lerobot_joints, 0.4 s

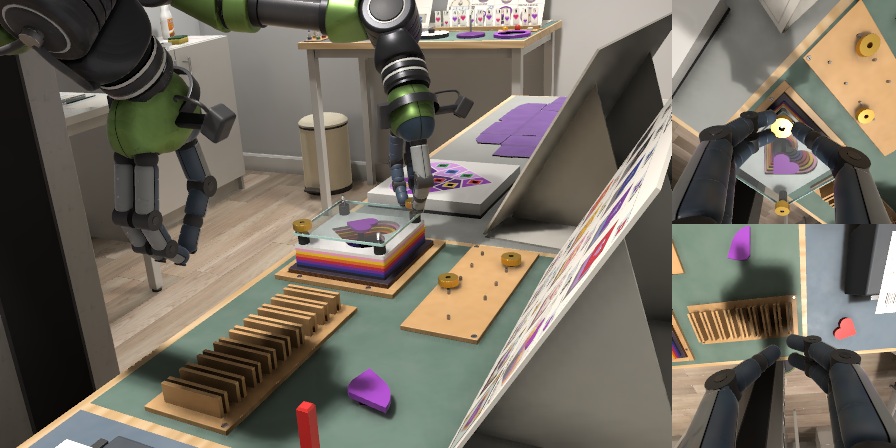R joints 5 -9 105 40 -98 91, 407 -176 172, 0 0 -100, -1 -100 0, 7, tips 0 -13 145, 12 11 146, -12 11 146. L joints 9 -5 87 36 -64 110, 455 227 80, -2 3 -100, 64 -76 -4, 15, tips 0 17 144, 12 -16 146, -12 -15 146. Torso joints 827. Base. Camera 850 -637 414, -48 80 -36, 87 49 -8
{"right_j1.pos": 4.7, "right_j2.pos": -8.7, "right_j3.pos": 105.5, "right_j4.pos": 40.4, "right_j5.pos": -97.7, "right_j6.pos": 90.9, "right_grip.pos": 5, "right_thumb_x.pos": 0.0, "right_thumb_y.pos": -12.5, "right_thumb_z.pos": 145.4, "right_index_x.pos": 11.5, "right_index_y.pos": 11.1, "right_index_z.pos": 146.2, "right_middle_x.pos": -11.5, "right_middle_y.pos": 11.2, "right_middle_z.pos": 146.3, "left_j1.pos": 9.2, "left_j2.pos": -5.3, "left_j3.pos": 87.1, "left_j4.pos": 35.6, "left_j5.pos": -64.5, "left_j6.pos": 110.0, "left_grip.pos": 12, "left_thumb_x.pos": 0.0, "left_thumb_y.pos": 16.6, "left_thumb_z.pos": 144.1, "left_index_x.pos": 11.5, "left_index_y.pos": -16.5, "left_index_z.pos": 145.8, "left_middle_x.pos": -11.5, "left_middle_y.pos": -15.5, "left_middle_z.pos": 145.6, "t1.pos": 827.0, "forward.pos": 0.0, "left.pos": 0.0, "turn_left.pos": 0.0}

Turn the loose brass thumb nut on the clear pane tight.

{"right_j1.pos": 4.7, "right_j2.pos": -8.8, "right_j3.pos": 105.5, "right_j4.pos": 40.4, "right_j5.pos": -97.7, "right_j6.pos": 90.9, "right_grip.pos": 5, "right_thumb_x.pos": 0.0, "right_thumb_y.pos": -12.3, "right_thumb_z.pos": 145.1, "right_index_x.pos": 11.5, "right_index_y.pos": 10.3, "right_index_z.pos": 146.2, "right_middle_x.pos": -11.5, "right_middle_y.pos": 10.5, "right_middle_z.pos": 146.3, "left_j1.pos": 9.5, "left_j2.pos": 4.8, "left_j3.pos": 76.1, "left_j4.pos": 33.0, "left_j5.pos": -100.7, "left_j6.pos": 59.6, "left_grip.pos": 0, "left_thumb_x.pos": 0.0, "left_thumb_y.pos": 2.8, "left_thumb_z.pos": 139.2, "left_index_x.pos": 11.5, "left_index_y.pos": -5.7, "left_index_z.pos": 141.9, "left_middle_x.pos": -11.5, "left_middle_y.pos": -5.8, "left_middle_z.pos": 141.8, "t1.pos": 827.1, "forward.pos": 0.1, "left.pos": 0.0, "turn_left.pos": 0.0}
